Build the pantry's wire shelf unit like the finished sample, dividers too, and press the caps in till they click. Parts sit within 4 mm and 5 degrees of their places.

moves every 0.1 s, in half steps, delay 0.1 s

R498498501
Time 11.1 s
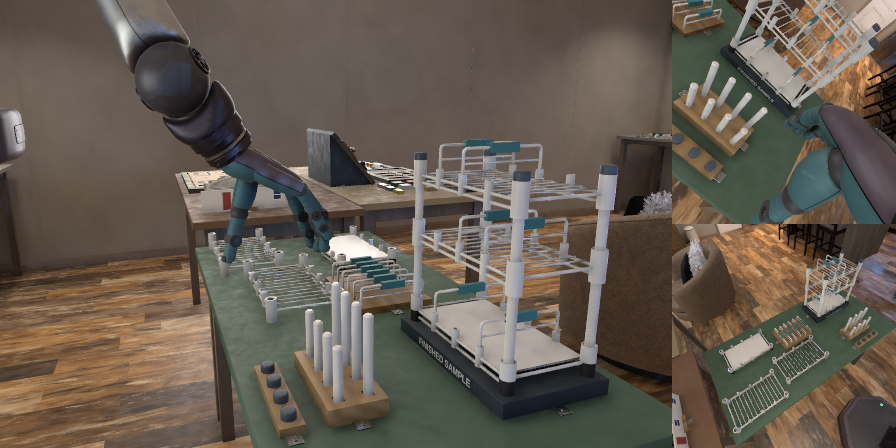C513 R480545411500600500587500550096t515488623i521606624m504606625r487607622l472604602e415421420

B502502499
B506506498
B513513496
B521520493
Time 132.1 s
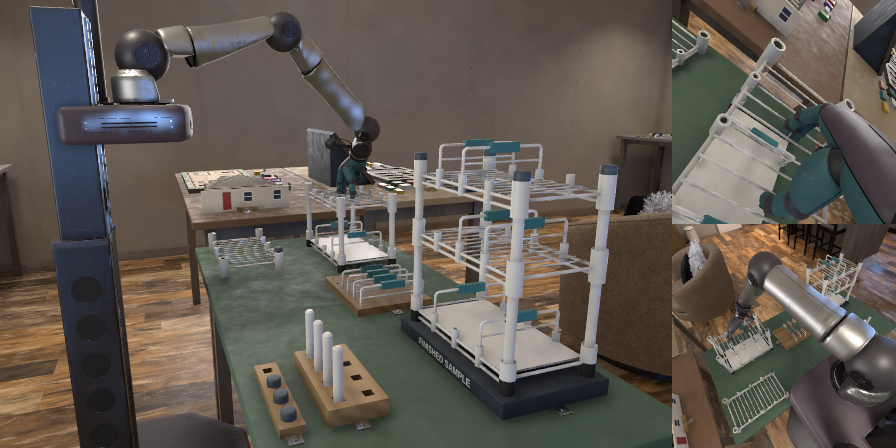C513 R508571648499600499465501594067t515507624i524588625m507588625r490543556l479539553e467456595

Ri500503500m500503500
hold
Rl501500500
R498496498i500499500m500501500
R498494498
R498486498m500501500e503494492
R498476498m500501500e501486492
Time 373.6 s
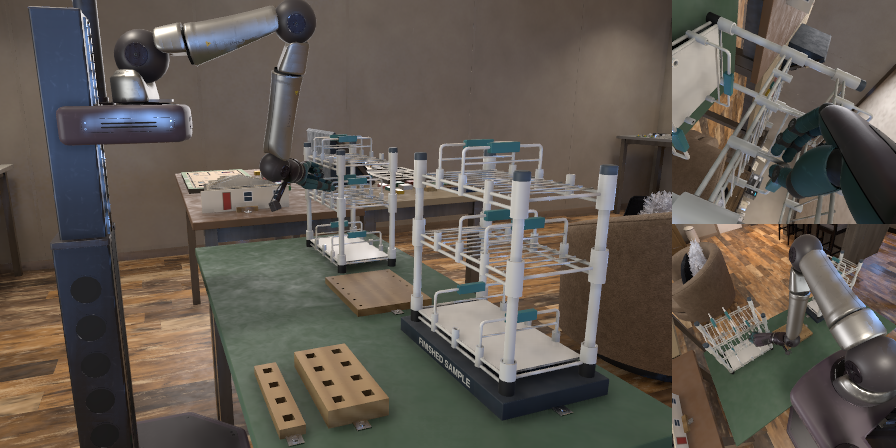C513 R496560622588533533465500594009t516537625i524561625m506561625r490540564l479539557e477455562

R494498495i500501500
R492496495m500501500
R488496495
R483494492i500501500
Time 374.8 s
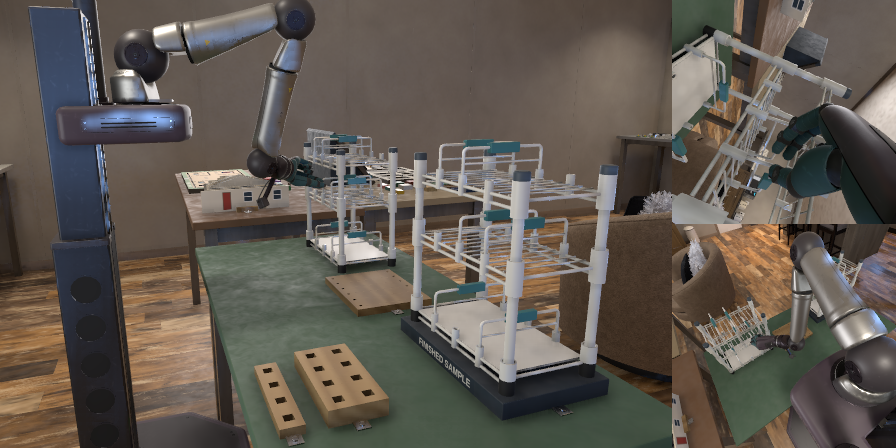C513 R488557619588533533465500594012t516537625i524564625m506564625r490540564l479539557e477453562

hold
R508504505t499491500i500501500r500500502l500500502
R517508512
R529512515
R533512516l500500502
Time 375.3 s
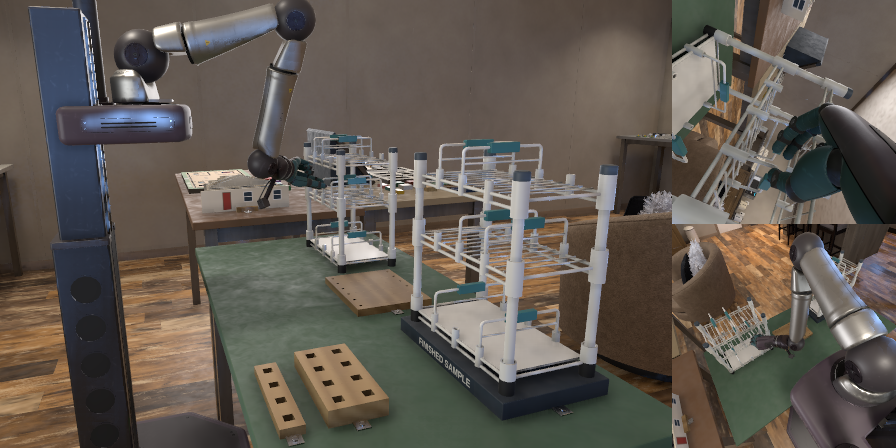C513 R489558620588533533465500594019t515531625i524565625m506565625r490540565l479539558e477454562

R533510512
R527508509e503504494
Re500506498
hold
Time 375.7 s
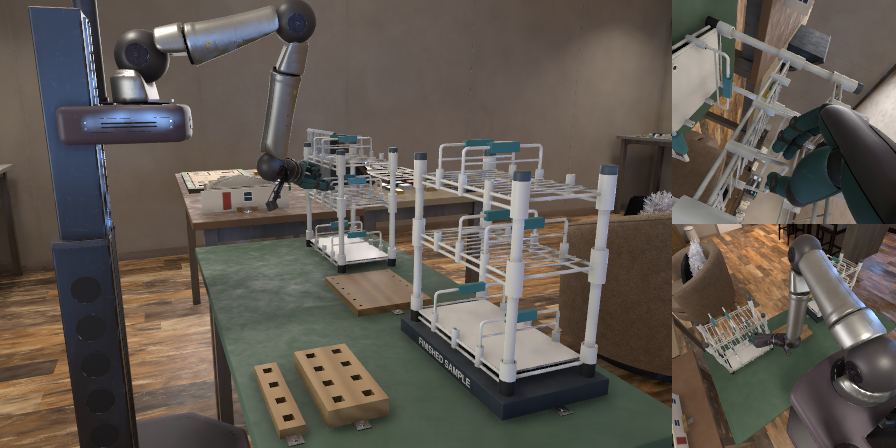C513 R494560622588533533465500594022t515529625i524565625m506565625r490540566l478539560e477455563

hold
hold
hold
Rt500506500i500495500m500495500
R498498500
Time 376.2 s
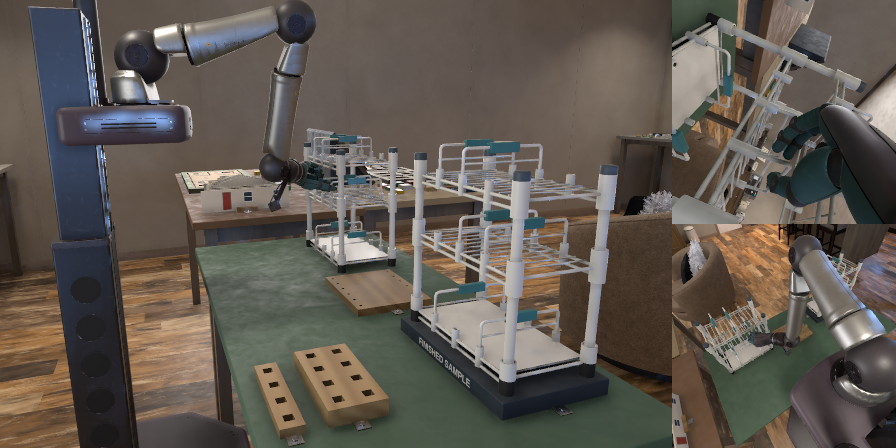C513 R495560623588533533465500594022t515529625i524565625m506565625r490540566l478539560e477455563

Rt500506500i500495500m500495500
Rt500505500i500495500m500495500
Rt500505500i500495500m500495500
Rt500505500i500494500m500495500
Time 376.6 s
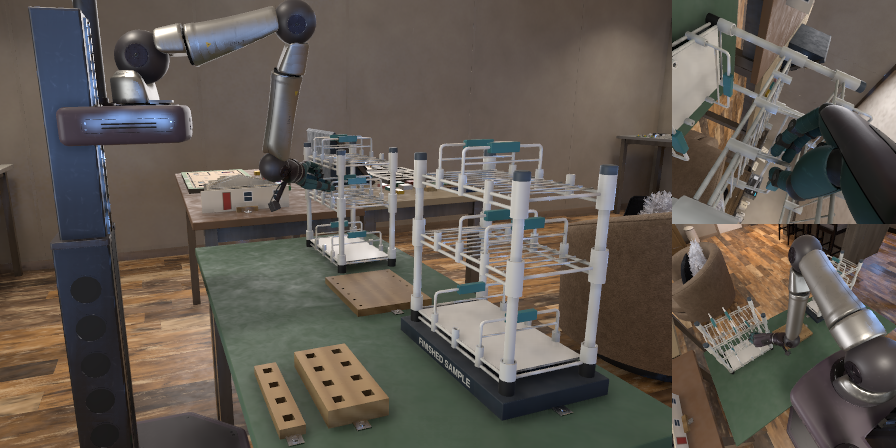C513 R495560623588533533465500594009t515535625i524559626m507559625r490540566l478539560e477455563

Rt500505500i500494500m500495500
Rt500502499i499498499m500499499
Ri499500499r500500499l501500499
hold
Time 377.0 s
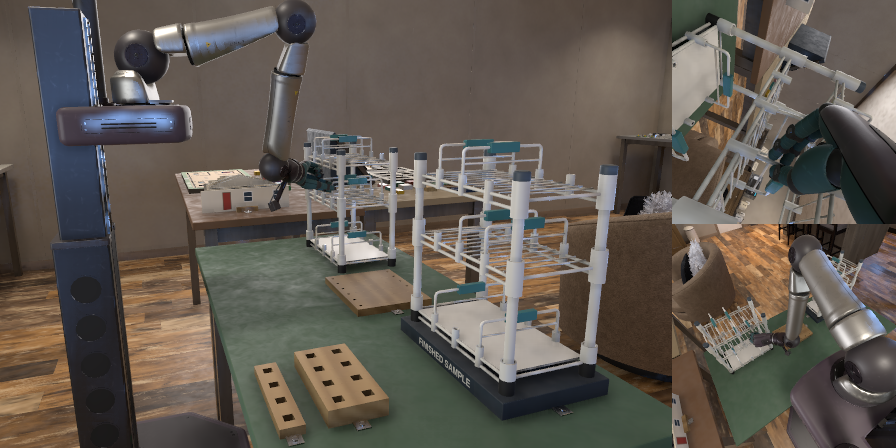C513 R495560623588533533465500594002t515538625i524554626m507555626r490540566l478539560e477455563

hold
Rl500501499
hold
hold
Rr500500499l500500499
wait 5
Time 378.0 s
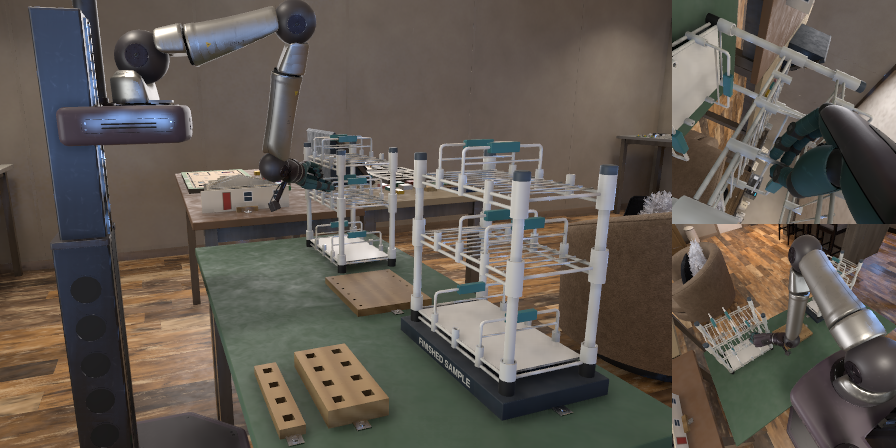C513 R495560623588533533465500594003t515538624i524555625m507556625r490540564l479539558e477455563

hold
hold
hold
R500498498
R500498496
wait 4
Rt501499500i500501500m500501500
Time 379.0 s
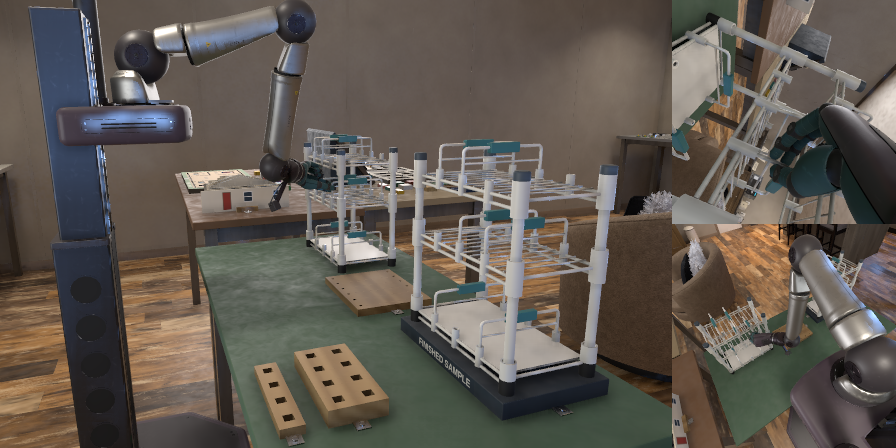C513 R495560623588533533465500594004t515538624i524556625m507556625r490540564l479539558e477455563

hold
hold
Ri500501500m500501500
hold
hold
Ri500501500m500501500
Rt499500500
hold
Ri500501500m500501500
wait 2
Ri500501500m500501500
hold
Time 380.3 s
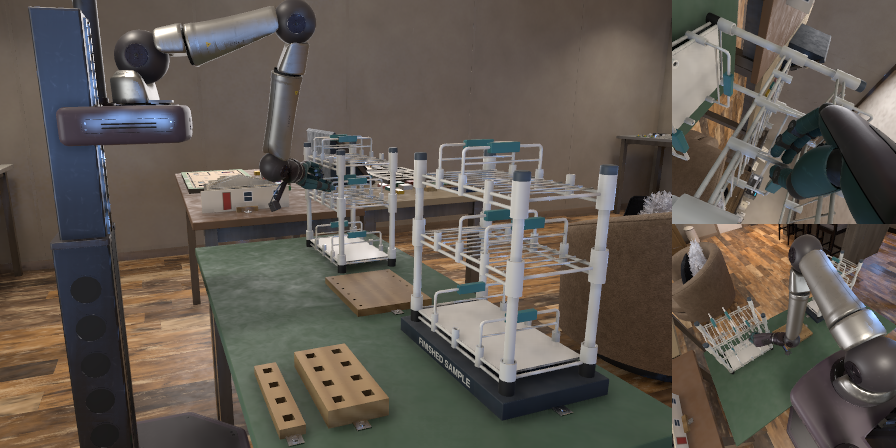C513 R495560623588533533465500594007t515537624i524559625m507559625r490540564l479539558e477455563

hold
R498498496i500501500m500501500
hold
hold
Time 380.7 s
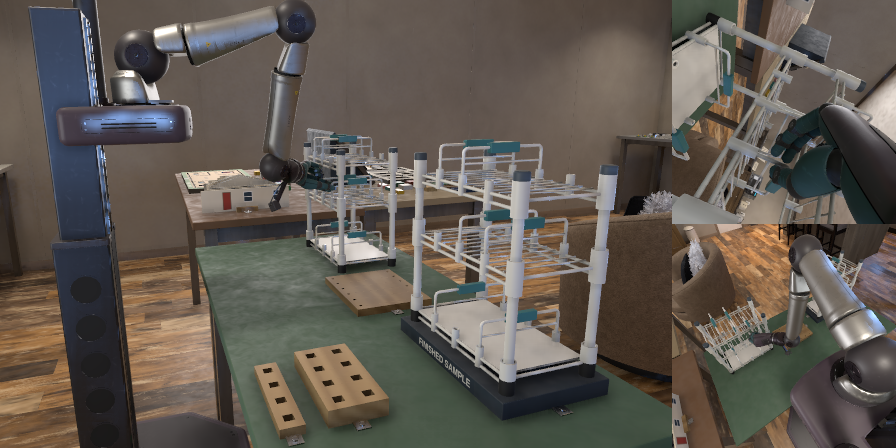C513 R495560622588533533465500594008t515537624i524560625m507560625r490540564l479539558e477455563

R496498498i500501500m500501500
R494498497
R490496495
R487494495i500501500m500501500
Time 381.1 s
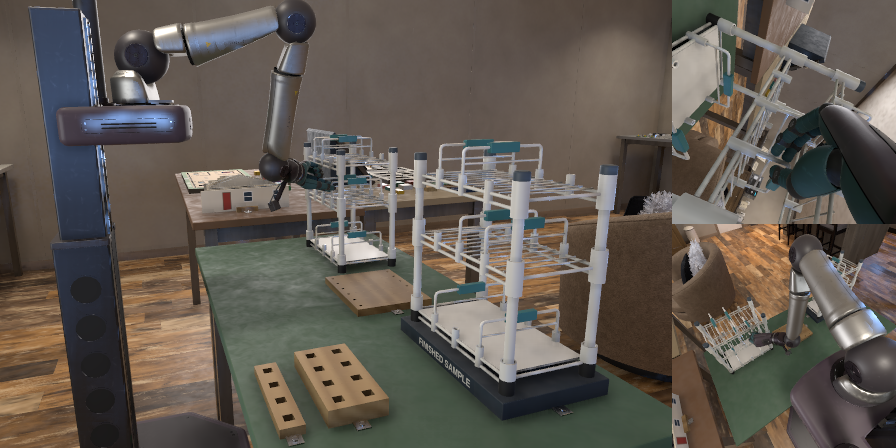C513 R495560622588533533465500594009t515537624i524561625m507561625r490540564l479539558e477455562

R479492490
R473488489
R465486484i500501500m500501500
R464486484
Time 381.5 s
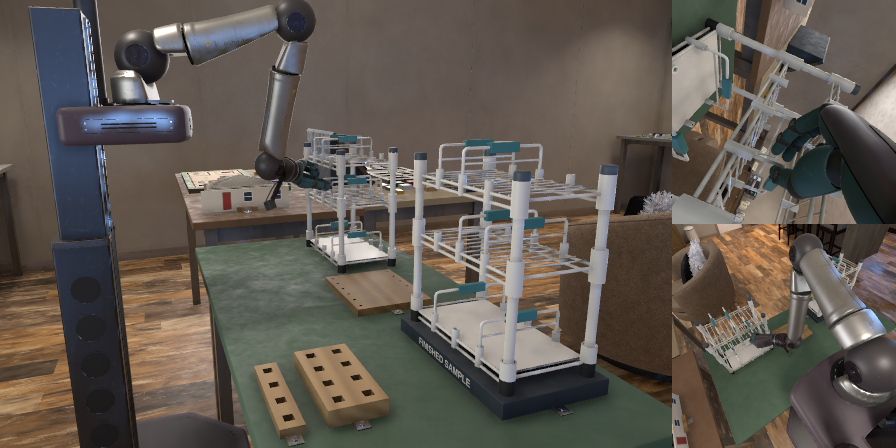C513 R492559621588533533465500594010t515537624i524562625m507562625r490540564l479539558e477454562

R471490487
R483494492i500501500m500501500
hold
hold
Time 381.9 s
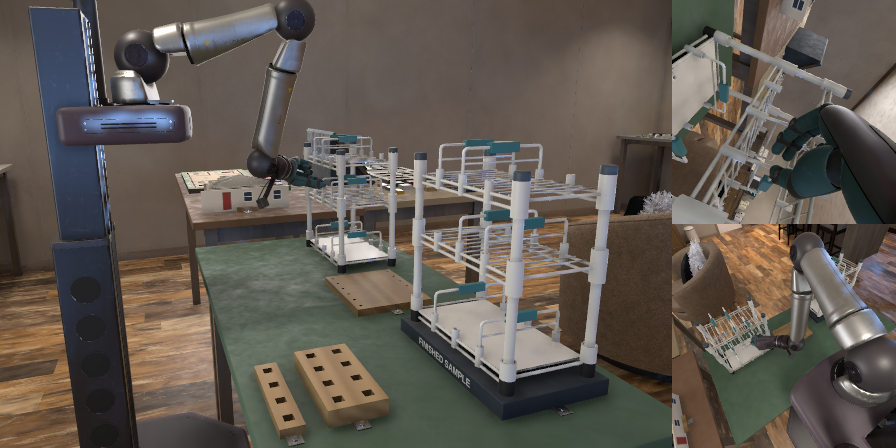C513 R488557619588533533465500594011t515537624i524563625m507563625r490540564l479539558e477454562

Ri500501500m500501500
hold
R504500502t500491500i500502500m499502500r500500502l500500502
R515504508
R525508513t500493500m500501500
R533510514
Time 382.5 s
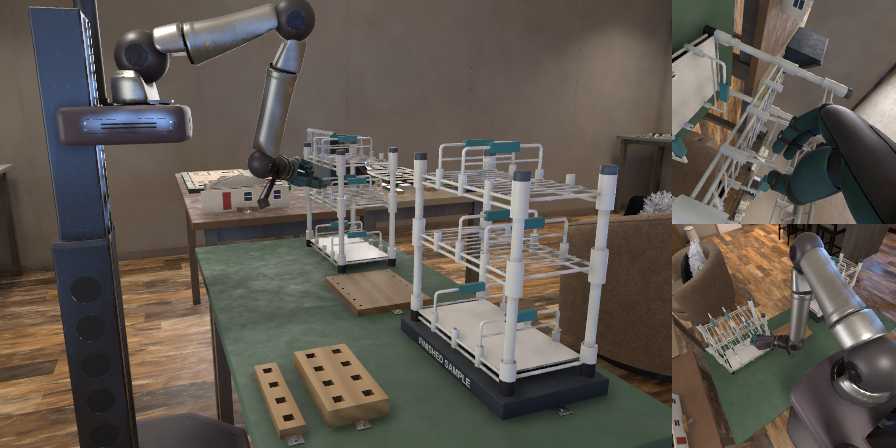C513 R489558620588533533465500594021t515530624i524565625m506566625r490540566l479539559e477454562

R533510512e502508498
R529510509
R521506506
R512504503
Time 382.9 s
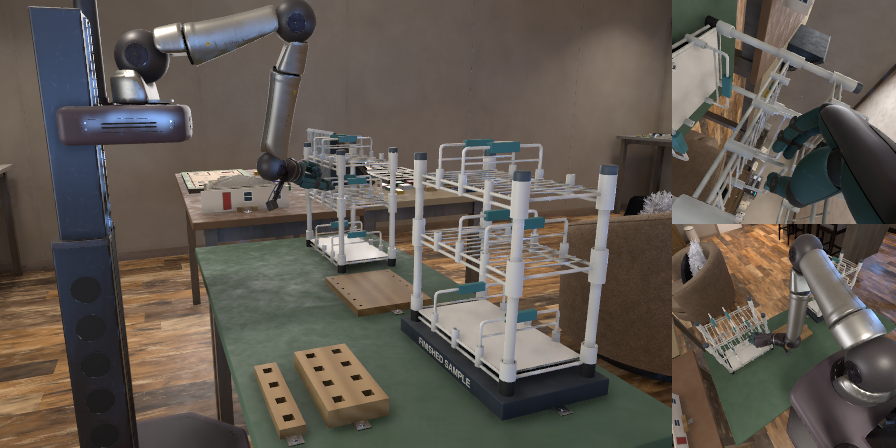C513 R494559622588533533465500594022t515528624i524565625m507566625r490540566l479539559e477455562

hold
hold
hold
Rt500506500i500495500m500495500
hold
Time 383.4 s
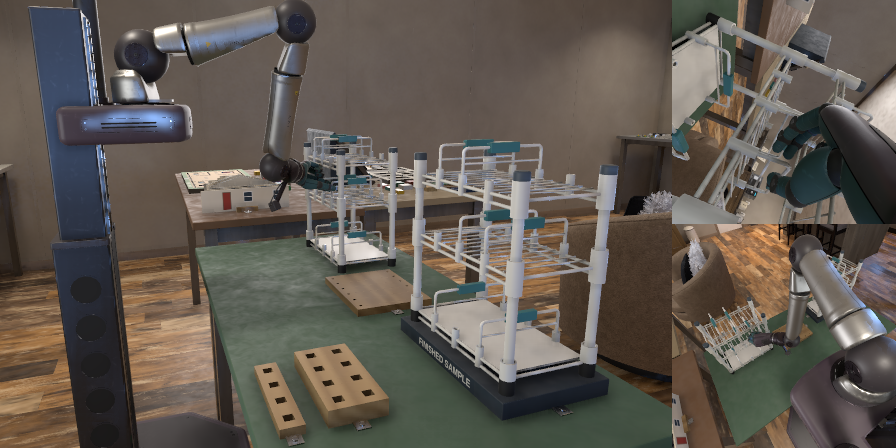C513 R495560623588533533465500594022t515528624i524565625m507565625r490540566l479539559e477455562

Rt500506500i500495500m500495500
Rt500505500i500495500m500495500
Rt500505500i500495500m500495500
Rt500505500i500494500m500495500
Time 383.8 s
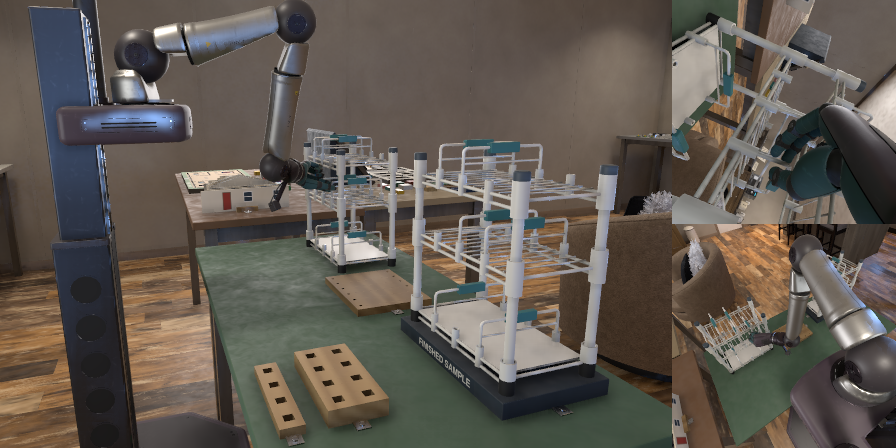C513 R495560623588533533465500594007t515536625i524558626m507558625r490540566l479539559e477455562

Rt500505500i500494500m500495500
Rt500501500i500498500m500499500
Rt500502499i499499499m500499499r500500499
Rl500500499
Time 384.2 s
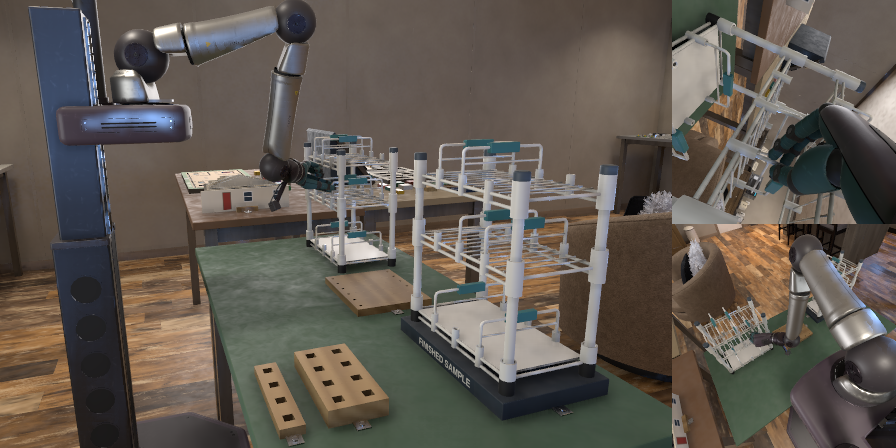C513 R495560623588533533465500594003t515537625i524555626m507555626r490540566l479539559e477455562

hold
hold
hold
Ri500499500r500501499
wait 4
Rt500501500
hold
hold
hold
Rt501499500i500501500m500501500l500500499
hold
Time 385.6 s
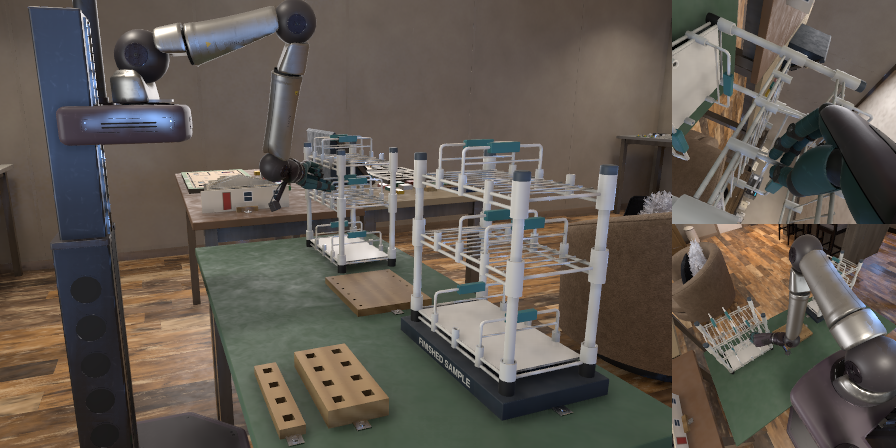C513 R495560623588533533465500594005t515537625i524556626m507556626r490541564l478540558e477455562

hold
Ri500501500m500501500
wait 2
Ri500501500m500501500
hold
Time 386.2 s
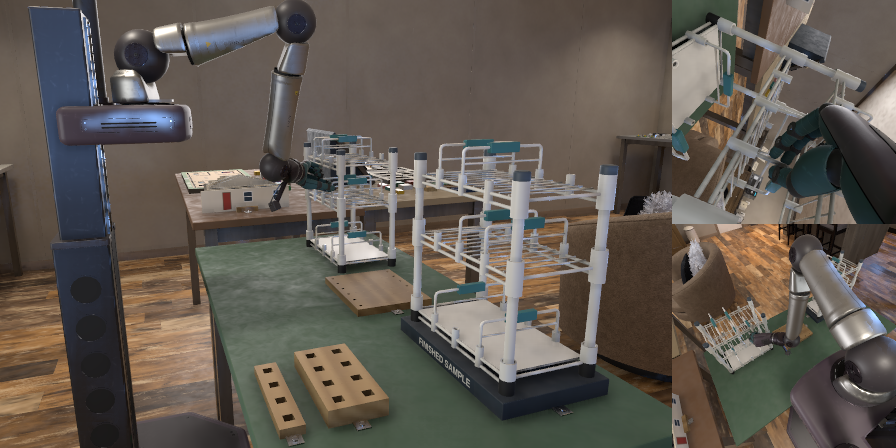C513 R495560623588533533465500594006t516536625i524557626m507557626r490541564l478539558e477455562

Rt499500500
Ri500501500m500501500
hold
hold
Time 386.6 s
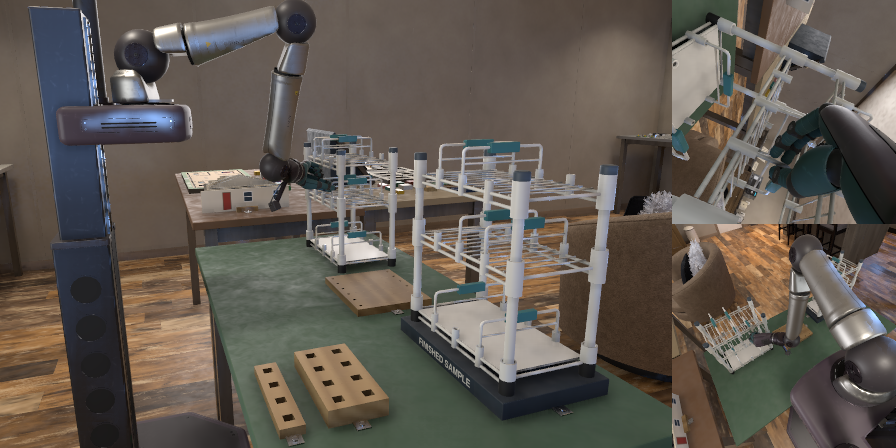C513 R495560623588533533465500594007t515536625i524558626m507558626r490541564l478539558e477455562

Ri500501500m500501500
hold
hold
R498498498i500501500m500501500
